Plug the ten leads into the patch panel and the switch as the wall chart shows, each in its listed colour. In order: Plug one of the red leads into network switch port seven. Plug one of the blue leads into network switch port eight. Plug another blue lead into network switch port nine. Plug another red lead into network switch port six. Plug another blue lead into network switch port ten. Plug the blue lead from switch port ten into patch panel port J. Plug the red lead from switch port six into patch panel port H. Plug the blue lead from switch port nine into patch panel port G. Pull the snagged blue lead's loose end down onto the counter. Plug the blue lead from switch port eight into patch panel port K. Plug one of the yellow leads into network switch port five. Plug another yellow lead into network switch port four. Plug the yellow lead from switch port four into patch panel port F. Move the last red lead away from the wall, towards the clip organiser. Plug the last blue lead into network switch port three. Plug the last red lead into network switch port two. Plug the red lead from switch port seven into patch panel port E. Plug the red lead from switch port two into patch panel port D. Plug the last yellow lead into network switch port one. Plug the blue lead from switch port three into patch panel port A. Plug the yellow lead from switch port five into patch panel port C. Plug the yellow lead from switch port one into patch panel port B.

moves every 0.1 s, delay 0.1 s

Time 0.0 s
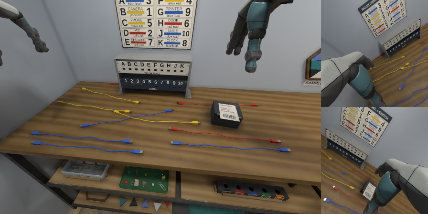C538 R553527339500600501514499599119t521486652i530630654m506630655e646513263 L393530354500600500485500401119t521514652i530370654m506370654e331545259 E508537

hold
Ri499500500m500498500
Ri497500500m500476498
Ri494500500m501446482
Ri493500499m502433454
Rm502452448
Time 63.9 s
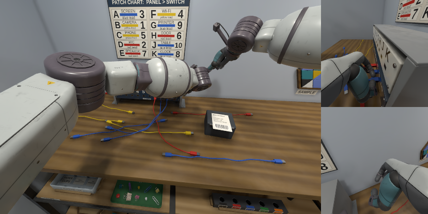C534 R564555416462584539571500571014t524534633i526583636m509555593e641514288 L506598414491584554599505509000t519458633i528430637m509444578e450533323 E495534

Le507511500
L500504507499499500500
hold
hold
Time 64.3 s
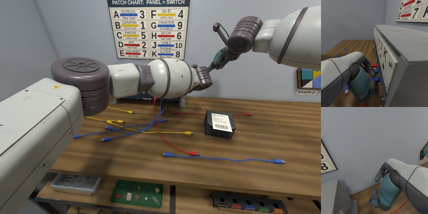C534 R564555416462584539571500571014t524534633i526583636m509555593e641514288 L506598414489584552599506511000t519458633i528430637m509444578e452536323 E495534

hold
L499502503t504489495i502513493
L499500501t500501500i500501500e496504500
L499500501i500499500e496506500
L499500500t500501500
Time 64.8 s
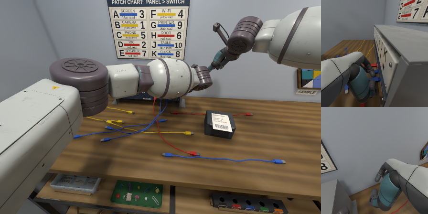C535 R564556416462584539571500571014t524534633i526583636m509555593e641514287 L506598413489585552599506511001t519458633i528430637m509444578e451536322 E495534

L499501495500501499500t500501500i500498500
L499502488501501499500i500498500
L499502484501502498500t500505500i499494500m500500501
L499502485501502498500t503506500i499491499m500501506
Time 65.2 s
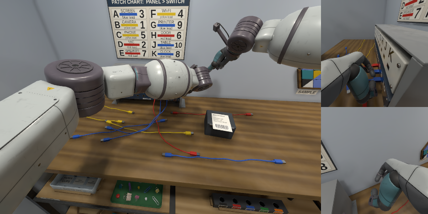C535 R564556416462584539571500571014t524534633i526583636m509555593e641514287 L506598410490584553599505510004t519460633i528428637m509444578e448537323 E495534

L498500491t504503501i499494499m500500507
Lt504500501i499498499m500500507
Lt503497500m500500507
Lm500501506
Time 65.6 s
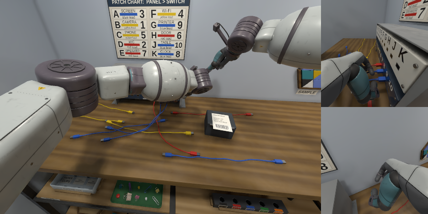C535 R564556416462584539571500571014t524534633i526583636m509555593e641514287 L506598407492584554600504509011t523464634i526421636m509444586e444537322 E495534

Lt501501500i500498500m500501505
L499500499t500504500i499497499
hold
L499500499i500498500
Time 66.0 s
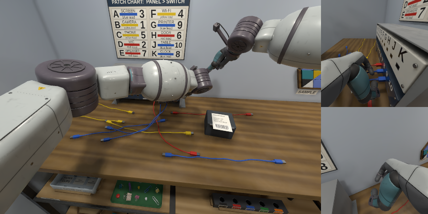C535 R564556416462584539571500571014t524534633i526583636m509555593e641514287 L505598407492584554600504509012t524465633i526419635m509446592e444537322 E495534

L499499499
L499495494e497489499
L499489487e495477498
L496480478500501500500e487467496
